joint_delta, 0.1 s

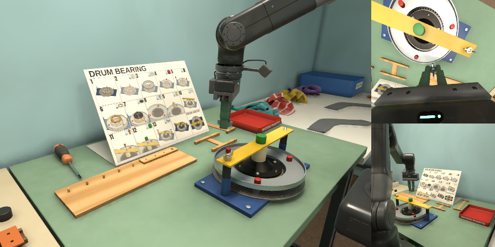R joints -37 27 92 0 60 12, 452 212 1006, 0 0 -100, -42 91 0, 15. Torso joints 464. Base. Camera 76 754 1239, 65 -68 -34, -72 -70 2

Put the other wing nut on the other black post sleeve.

R548445565497493454485 B500500500
